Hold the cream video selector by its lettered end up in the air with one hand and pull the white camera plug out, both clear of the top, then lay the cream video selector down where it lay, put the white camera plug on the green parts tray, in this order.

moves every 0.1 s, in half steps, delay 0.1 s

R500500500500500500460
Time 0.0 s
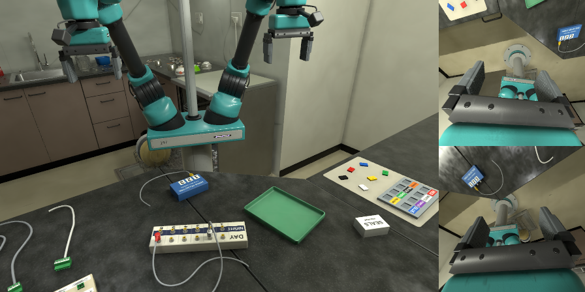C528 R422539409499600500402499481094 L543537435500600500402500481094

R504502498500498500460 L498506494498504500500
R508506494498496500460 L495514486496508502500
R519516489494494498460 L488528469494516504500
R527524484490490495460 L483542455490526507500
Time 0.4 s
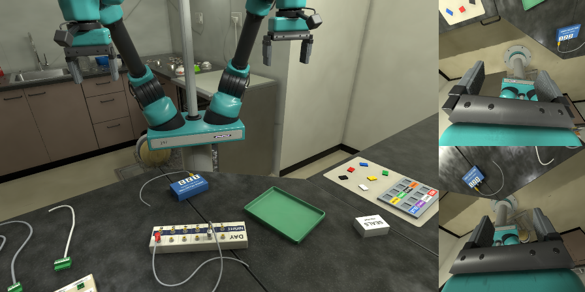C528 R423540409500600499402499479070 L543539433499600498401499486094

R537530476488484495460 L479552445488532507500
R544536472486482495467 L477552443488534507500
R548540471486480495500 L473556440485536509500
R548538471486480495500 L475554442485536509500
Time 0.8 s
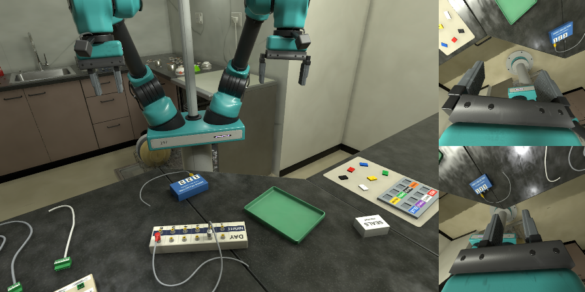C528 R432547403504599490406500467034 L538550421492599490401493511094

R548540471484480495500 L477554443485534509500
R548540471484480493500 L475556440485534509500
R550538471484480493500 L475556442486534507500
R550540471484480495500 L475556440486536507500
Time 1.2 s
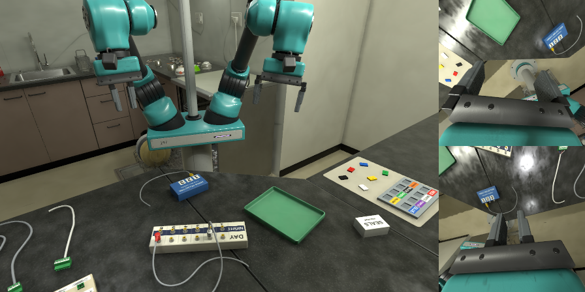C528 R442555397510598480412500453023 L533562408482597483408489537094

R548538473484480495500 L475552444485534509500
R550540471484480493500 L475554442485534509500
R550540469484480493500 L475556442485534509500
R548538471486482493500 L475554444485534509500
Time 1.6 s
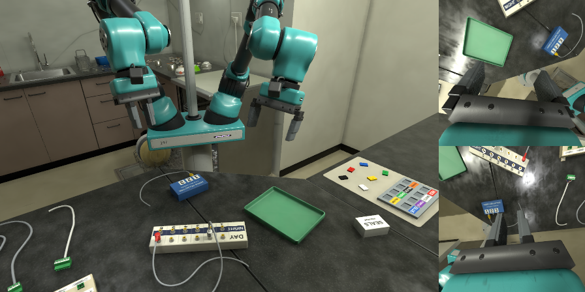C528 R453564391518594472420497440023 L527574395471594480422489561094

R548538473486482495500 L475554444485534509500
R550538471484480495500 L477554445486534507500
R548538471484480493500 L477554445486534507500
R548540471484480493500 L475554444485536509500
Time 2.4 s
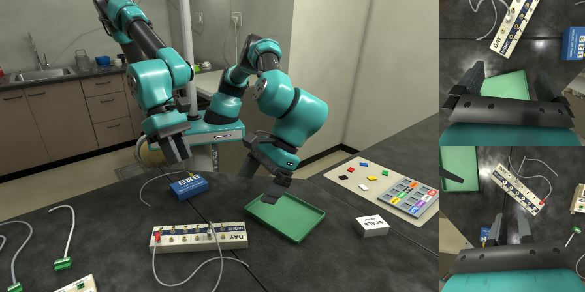C528 R475581378535585460440487421023 L517598371449584482464498593094

R529524484490488495500 L464552468488528507500
R519516489494492496500 L473540478492520506500
R510506495 L487520489496510504500
hold
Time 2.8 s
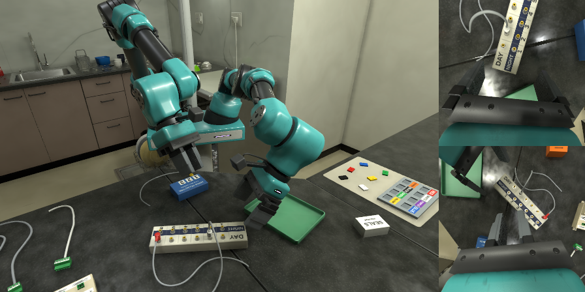C528 R480586375541581458447484417023 L510608365443581486482504598094

L498500500500500500500
hold
R500500500 L500500500
hold
L500502500
L494510498
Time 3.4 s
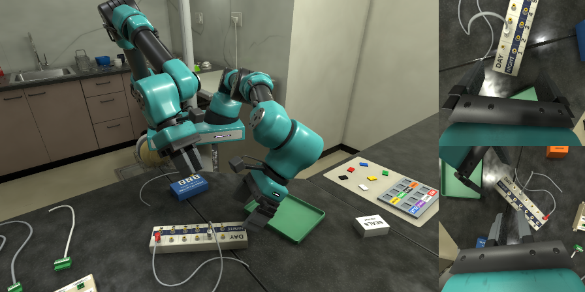C528 R481586375541581458447485417023 L510608365443581486483504598094

L486522493500498500500
L476536491
L470544492
L468544498502502500500
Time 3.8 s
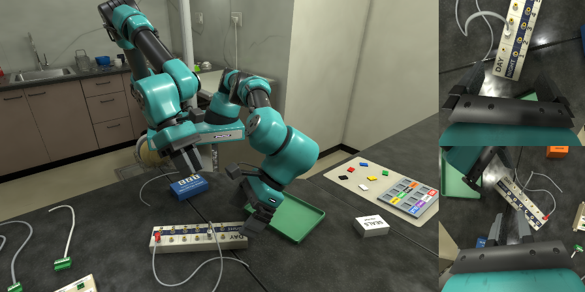C528 R481586375541581458447485417023 L507612363443581486482504598094

L474534505504502500500
L482524507506504500500
L489514509506504500500
L494508506
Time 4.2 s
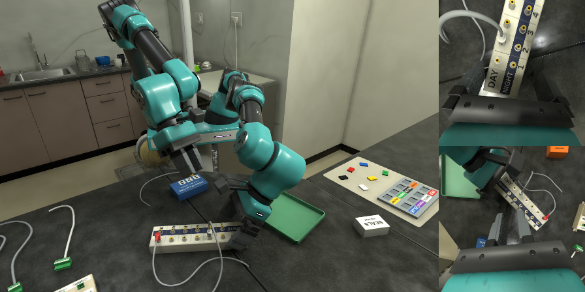C528 R481586375541581458447484417023 L501620364442581489484502599094

hold
hold
L500500500500500500460
L500500500500500500460
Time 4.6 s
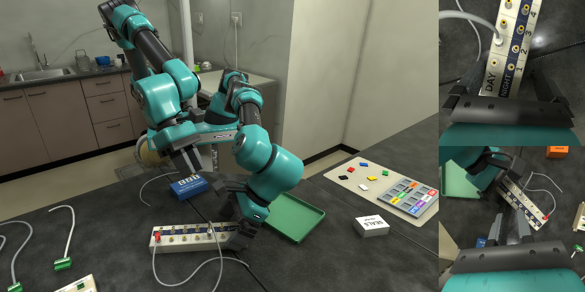C528 R481586375541581458447485417023 L500621364442581491484500599094

L500500500500500500460
L500500500500500500460
L500500500500500500460
L500500500500500500460
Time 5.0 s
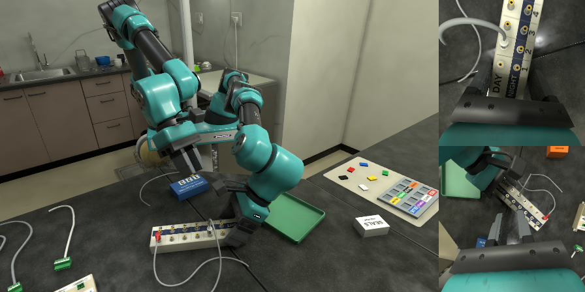C528 R481586375541581458447485417023 L500621364442581491484500599066

L500500500500500500490
L500500500500500500490
L500500500500500500490
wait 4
L500490502
L500476506
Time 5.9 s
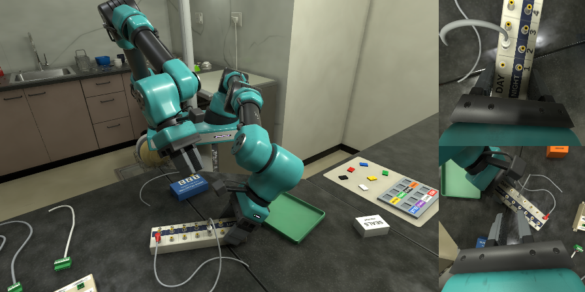C528 R481586375541581458447485417023 L500621364442581491485500599060

L497458512494500502500
L497446518488500501500
L497436524484500499500
L494436530478500499500
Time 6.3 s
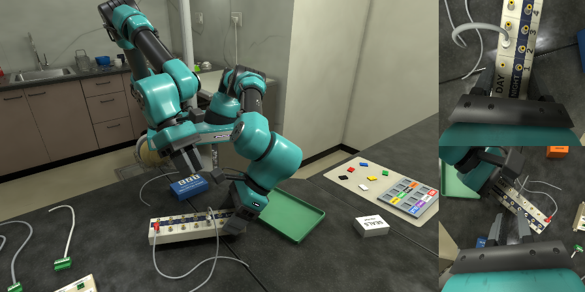C528 R481586375541581458447485417023 L500613367443581487484504599060

L494442530478500499500
L497456522484500499500
L497476512490502499500
hold
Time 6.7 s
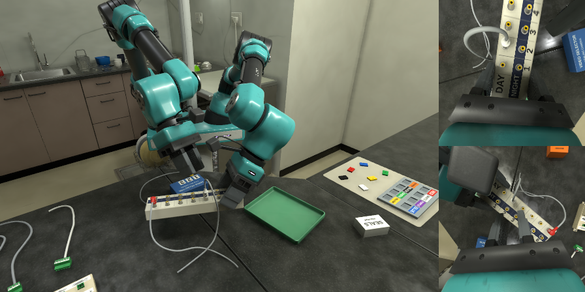C528 R481586375541581458447485417023 L499602373445580476484519597060

L500496502
L500498500500500504500
hold
hold
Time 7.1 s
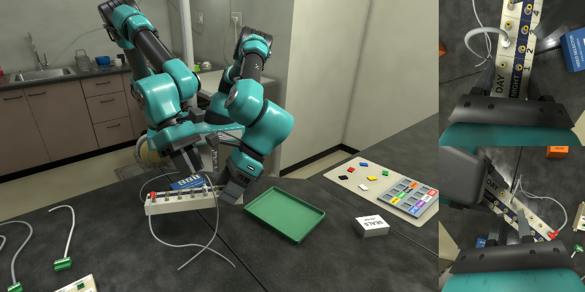C528 R481586375541581458447485417023 L499601374445579475485521597060

hold
R506504494
R515508487500498500500
R525514477500498502500
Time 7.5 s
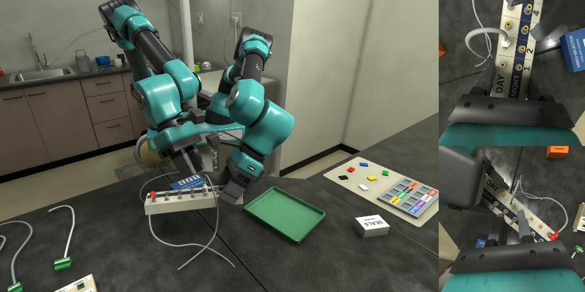C528 R482586374541581459447485417023 L499601373444579475485521597060

R530518474500498502500
R527524476
R523522479
R517518485
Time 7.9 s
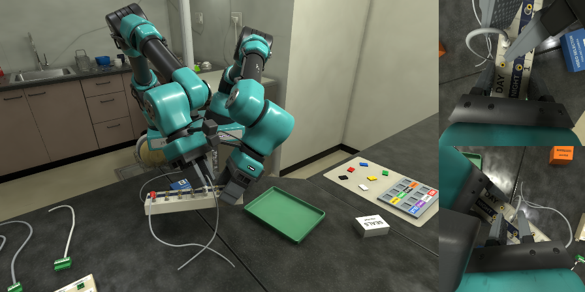C528 R487591369541582459448484416023 L499601373444579475485521597060

R511514491
R504508494
R502504498
hold
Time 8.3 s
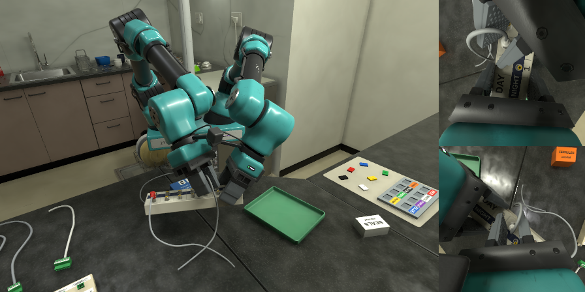C528 R489593367541582459448484416023 L499601373444579475485521597060

R500500500500500500477
hold
hold
hold
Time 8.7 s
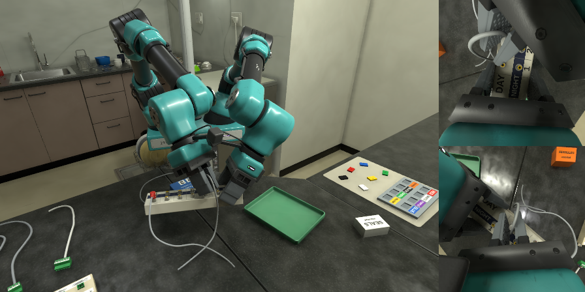C528 R489593367541582459448484416012 L499601373444579475485521597060

hold
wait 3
R500490502 L500498500500498500500
R500482504500496500500 L500498500502498498500
R502478508500480506500 L502502500502498494500
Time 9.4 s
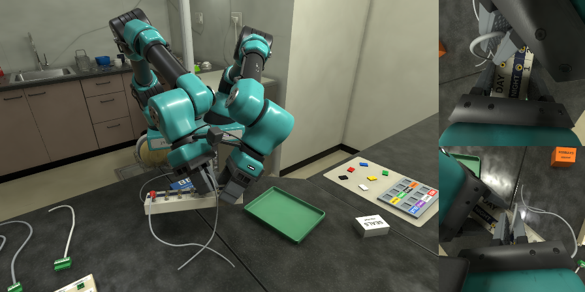C528 R489593367541582459448484416011 L499600374444579474485521597060

R503480510497464510500 L502508498502498492500
R503482510497450512500 L500510498504496492500
R501486512499440514500 L500512498504496492500
R501488514501432516500 L500512498502496492500
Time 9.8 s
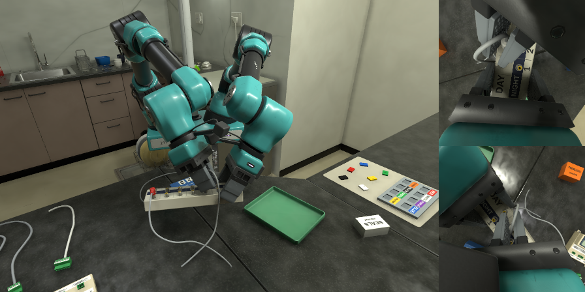C528 R490591368545584471476480405011 L499600374447581475485521597060

R501490514501428516500 L500510496502496492500
R499488514501430514500 L500510496504496492500
R499490514501434514500 L502510496504496492500
R499498510501442512500
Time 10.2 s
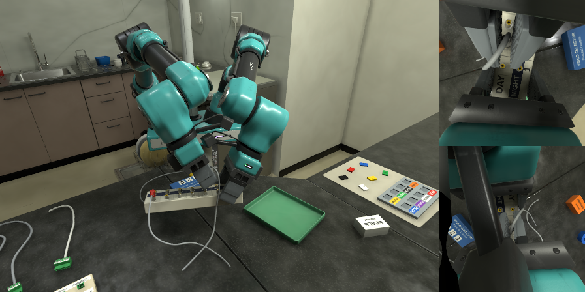C528 R490590371543590494528480406011 L499601373452584475485520597060

R500502506499458510500 L500498500500500498500
R500500500500500502500 L500498500500500498500
R502496496500542492500 L498498500500500498500
R502496492499562488500 L500500500500498498500
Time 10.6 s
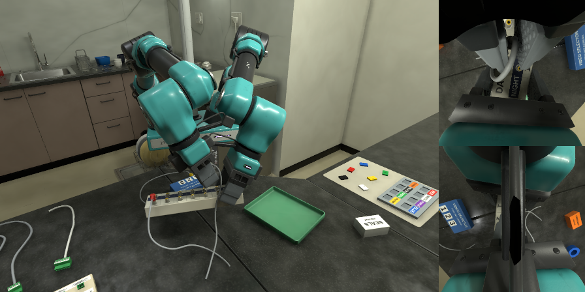C528 R490590371540592500542482411011 L499601373454585476485519597060

R502496492499560488500 L500498502500498498500
R500498496498536492500
R498498500
hold
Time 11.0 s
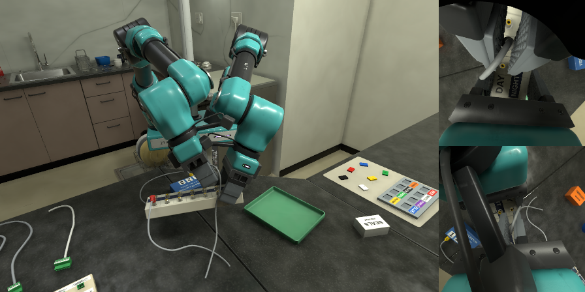C528 R490589370544588485508479403011 L499601373456586476484519597060

hold
hold
R494496500 L500504496
R488490499 L502510494504500502500
R486482501502502498500 L503520490508500504500
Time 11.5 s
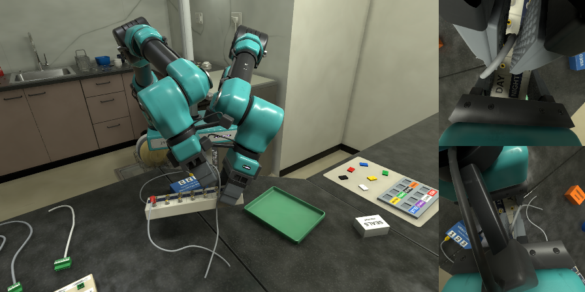C528 R489588370544588485508479403011 L499602373456586476485519597060

R488478503504504496500 L503528484510502507500
R494474502511512491500 L503540478514502507500
R500474498515518487500 L505546474516500509500
R502476498517520485500 L505548474516500509500
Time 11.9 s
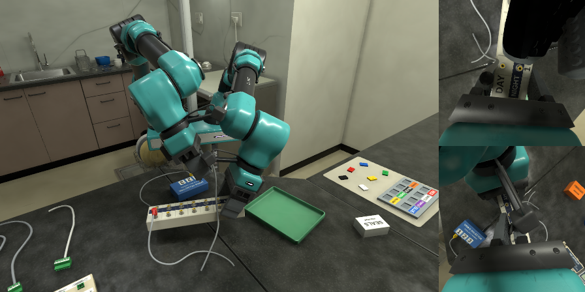C528 R487583370548587486501484401011 L500609369452587485485509598060

R502478500517518485500 L503540478514500507500
R502478498517518483500 L501536486510500505500
R502476498517520483500 L502534492
R502478500515518485500 L502526494
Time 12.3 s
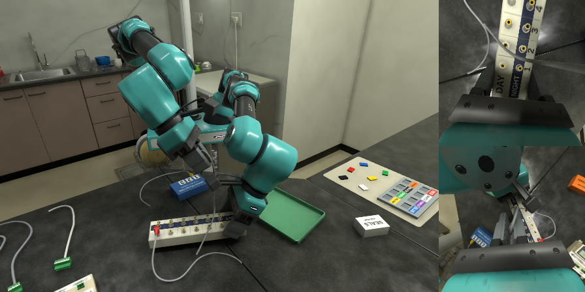C528 R488578370556582489485497401011 L501618365449586492485500599060

R502484500511514489500 L500518498
R500492498 L498510500500500500518
R500496500502502498500
hold
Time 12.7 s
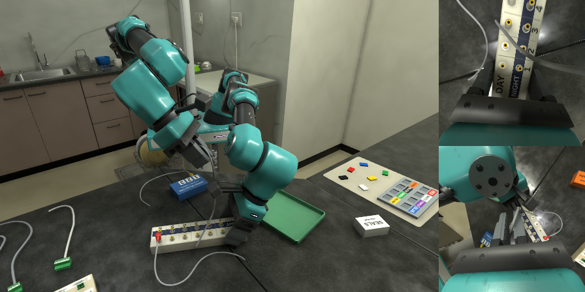C528 R488575370560579490477505403011 L501622365449586492485500599069

hold
hold
hold
L508486500500500500506
L516468503
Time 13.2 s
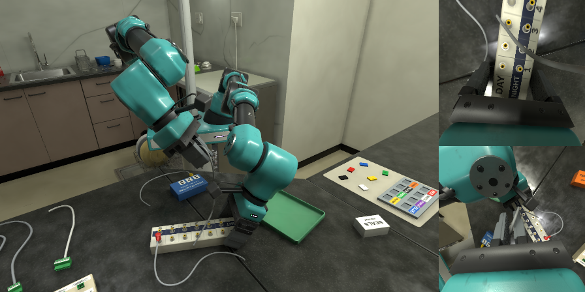C528 R488575370560579490477505403011 L501622365449586492485500599078

L531444512
R502500500 L543430520
R512504503 L550434535
R522510503 L550452545
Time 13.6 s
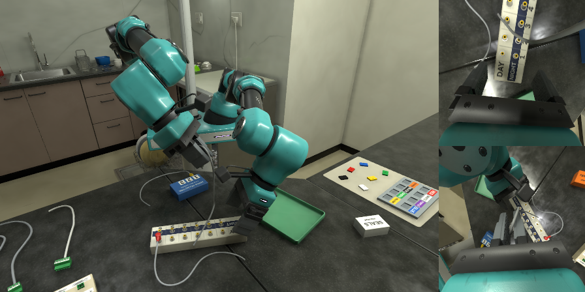C528 R488575370560579490477505403011 L507611367449586492485500599084

R539516510500502498500 L553454557
R563526516502504498500 L556454565
R585534521502504498500 L562452572
R595540521502502498500 L562456572
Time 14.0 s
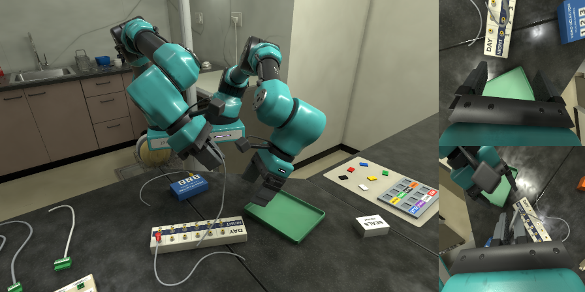C528 R497579372561579490476506403011 L518600379449586492485500599084

R597540522502502496500 L564452574
R597540524502504496500 L562452572
R595542523502504498500 L564452574
R589550521502504498500 L562454574
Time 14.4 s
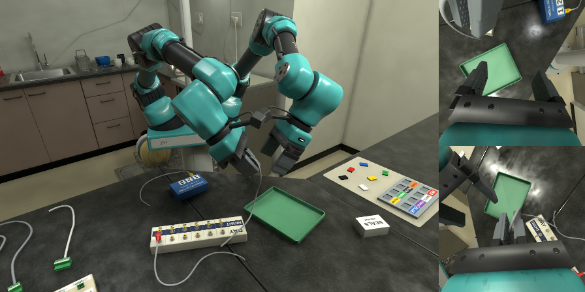C528 R518588377562578490474509404011 L531590395449586492484500599084

R581562519 L562454572
R573574516502502498500 L562454572
R561580514502502498500 L560454572
R549584513500502498500 L560456570
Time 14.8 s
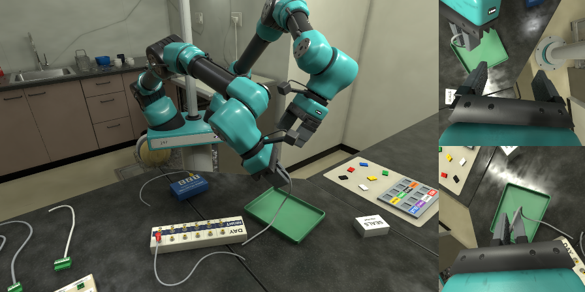C528 R536601381563577490472510405011 L544580412449586492485500599084

R535574510 L553460561
R518552505 L538472542
R506530500 L521484525
L509494511
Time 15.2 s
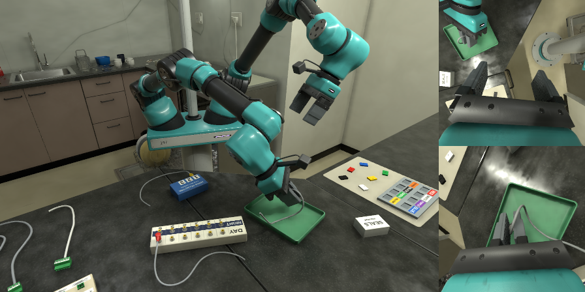C528 R543616383563577490471511405011 L555572425449586492485500599084

hold
hold
hold
hold
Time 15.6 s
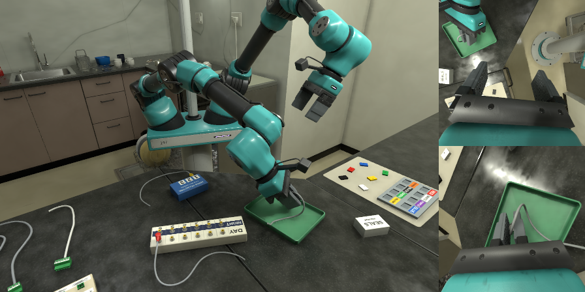C528 R544617383563577490471511405011 L556571426449586492485500599084

R500502500
R500502500500500500536
hold
hold
hold
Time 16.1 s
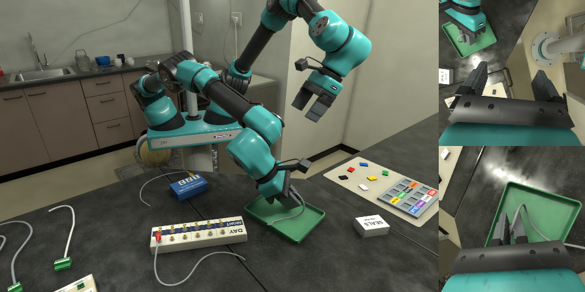C528 R544618383563577490471511405011 L556571426449586492485500599084

hold
hold
hold
hold
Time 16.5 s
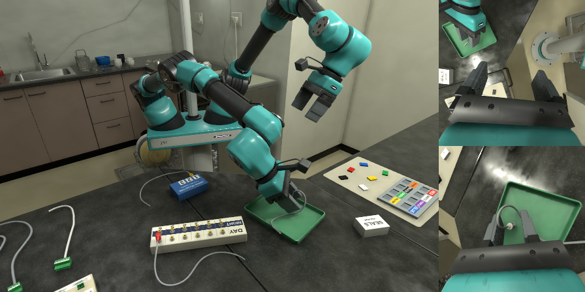C528 R544618383563577490471511405038 L556571426449586492485500599084

R500498500
R500484500
R498464500
R492434502
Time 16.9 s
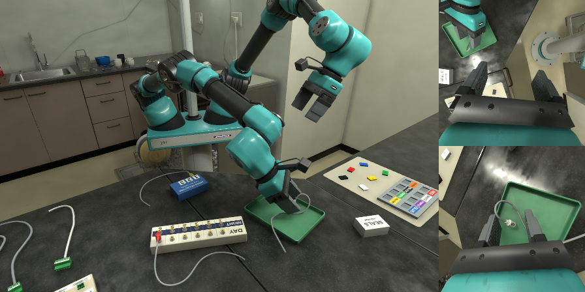C528 R544617383563577490471511405047 L556571426449586492485500599084

R484412503
R465408508
R451420511
R453438509
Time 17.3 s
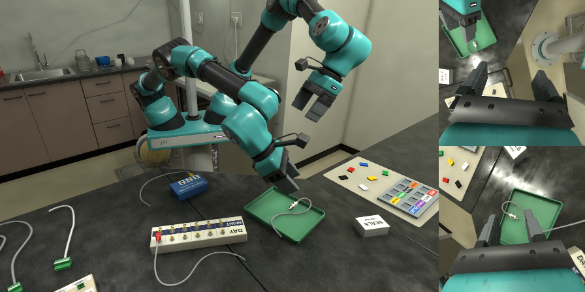C528 R540600384563577489471511405047 L556572426449586492485500599084

R470462506
R486484503
hold
hold
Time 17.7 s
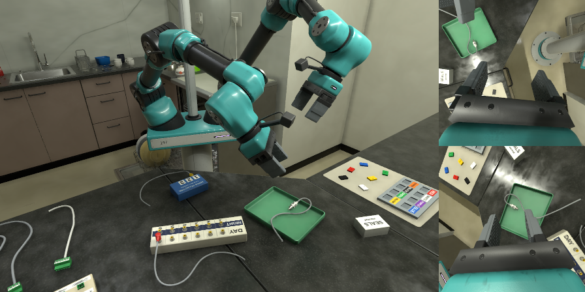C528 R532590386563577489471511405047 L556571426449586492485500599084

hold
hold
hold
hold
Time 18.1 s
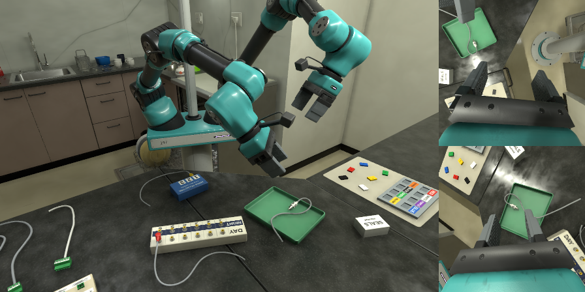C528 R532591386563577490471511405047 L556571426449586492485500599084

hold
hold
hold
hold
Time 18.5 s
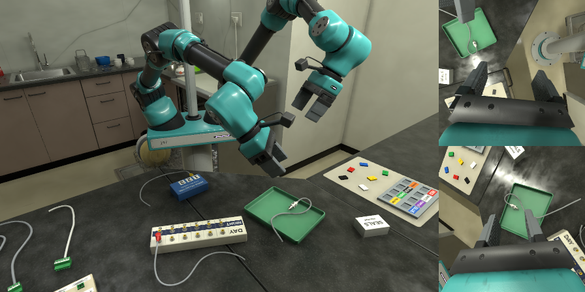C528 R533591386563577490471511405047 L556571426449586492485500599084

done
